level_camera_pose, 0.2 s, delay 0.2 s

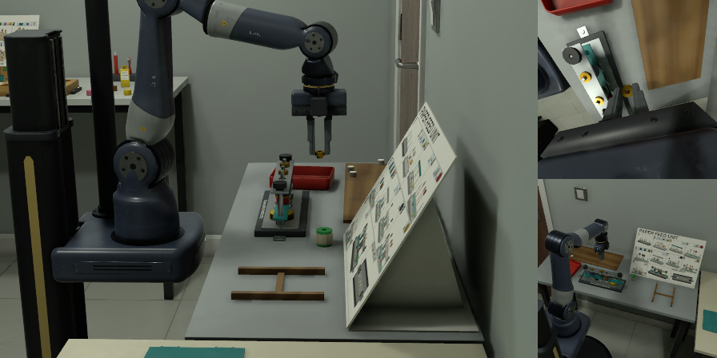R 97 433 1805, 1 100 0, 100 -1 -7, 20. Base. Camera 570, -1 27 96, 100 2 0
R524608701501600500600499493020 B500500500

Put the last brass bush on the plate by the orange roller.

R507608689500600500600500493000
